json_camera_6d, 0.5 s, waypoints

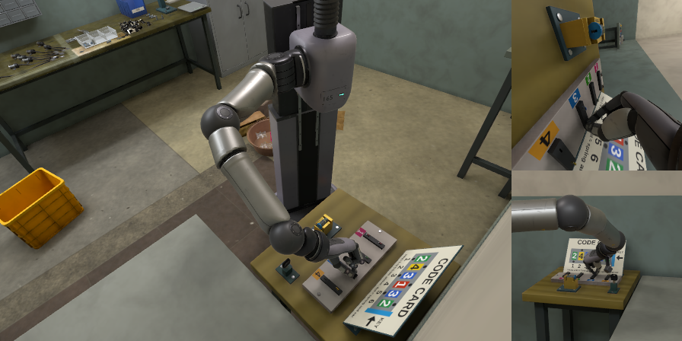R 219 228 688, 48 84 25, 80 -53 27, 0, tips 12 33 104, 14 44 105, 6 37 58, -8 34 52. Base. Camera 695, -11 -71 -70
{"arm": {"position": [0.219, 0.228, 0.688], "rotation": [-0.362, -0.066, 0.930, 0.801, -0.533, 0.274], "gripper": 0.000, "thumb": [0.012, 0.033, 0.104], "index": [0.014, 0.044, 0.105], "middle": [0.006, 0.037, 0.058], "ring": [-0.008, 0.034, 0.052]}, "base": [0.000, 0.000, 0.000]}

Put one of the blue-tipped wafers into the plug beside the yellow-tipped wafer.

{"arm": {"position": [0.205, 0.209, 0.685], "rotation": [-0.358, -0.071, 0.931, 0.799, -0.539, 0.266], "gripper": 0.000, "thumb": [0.013, 0.036, 0.103], "index": [0.014, 0.042, 0.104], "middle": [0.006, 0.037, 0.058], "ring": [-0.008, 0.035, 0.051]}, "base": [0.000, 0.000, 0.000]}
